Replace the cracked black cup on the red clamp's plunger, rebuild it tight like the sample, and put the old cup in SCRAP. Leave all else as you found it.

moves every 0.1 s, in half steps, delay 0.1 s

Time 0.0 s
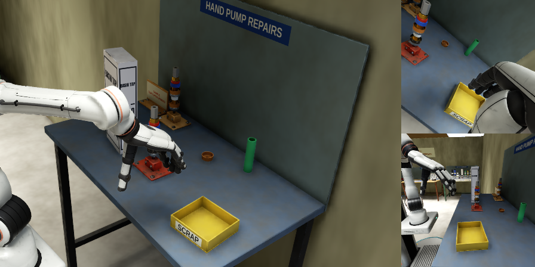C529 R476673512501600499572500570136t521485675i530648677m506649678r482650673l460647646e358629512

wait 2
Re498494499
R500502500e497486501
Re496480500
Re495474502
Re495470502
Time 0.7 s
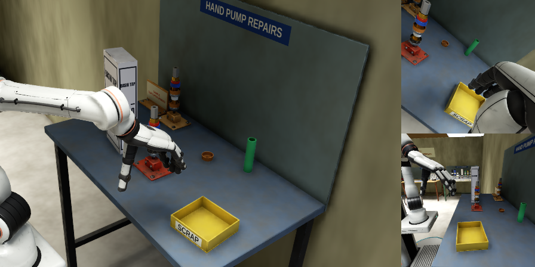C529 R476674512501600500572500570136t521485675i530648677m506649678r482650673l460647646e357627512

Re495464502
Re495462502
Re495460502
Re495460502
Re497460501
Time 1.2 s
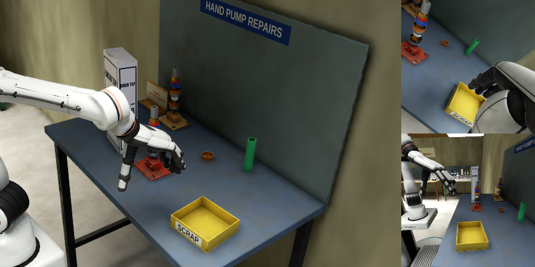C529 R476674512501600500572500570136t521485675i530648677m506649678r482650673l460647646e356617512

Re497460501
Re497460501
R497498501e497464501
Re498470499
Re500476500
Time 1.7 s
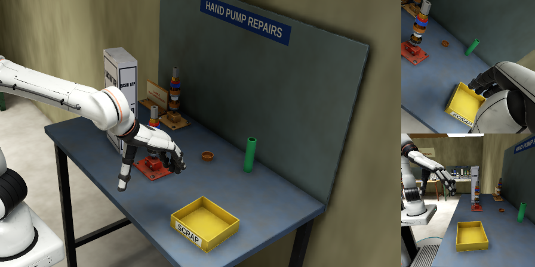C529 R476674512501600500572500570136t521485675i530648677m506649678r482650673l460647646e356607512

R500498500
Re500488500
hold
hold
hold
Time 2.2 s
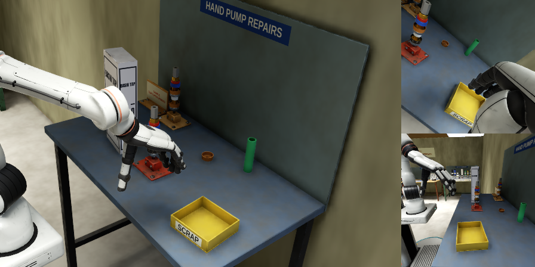C529 R476674512501600499572500570136t521485675i530648677m506649678r482650673l460647646e356602512

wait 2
Rr500499500
Ri502500500m501500500r500474501l501492504
Ri503500500m502500500r501432485l504456508
Ri503500500m503500500r503412443l509416484
Rr503439428l509419444
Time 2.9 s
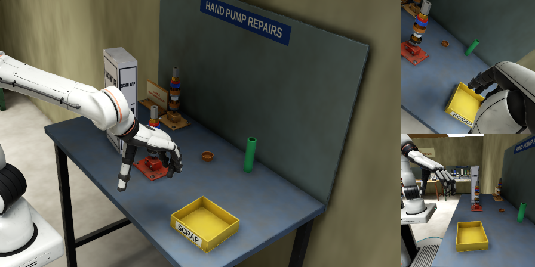C529 R476674512501600499572500570136t521485675i532648677m507649678r483600667l462618655e356602512

Rr502476444l506457436
Rr501497478l502492455
Rr501499496l500503485
R501498503t500502501i500495501m500498500r500501494l501501494
R499496522500496500500t500507501i500489501m500492500r500501494
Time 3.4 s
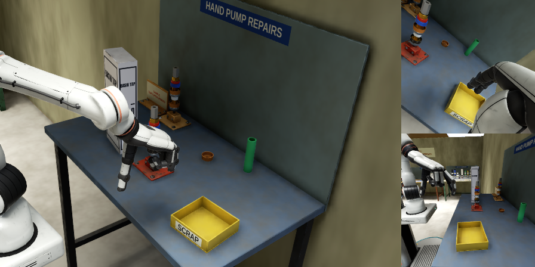C529 R476674512501600500572500570136t521484675i533648677m509649678r486556600l470556587e356602512

R497492545500492500500t500512502i501486501m500488500
R496488566500492500500t500514501i501489500m500488500
R497484580500492500500i500489500m500488500
R496484586500490500500i500489500m500488500
R494484590502490501500t500503498i500489500m500488500
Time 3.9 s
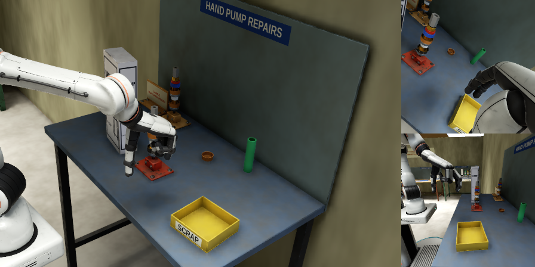C529 R476671528500600499567501574108t522501678i534629678m509632678r486557594l470556585e355603510

R495484588502490501500t500508500i500489500m500488500
R497484584503490499500t500512500i500489500m500488500
R496488571503492499500t500512500i500489500m500488500
R498490554504492500500t500510500i500488500m500488500
R499494530t500510500i500488500m500488500
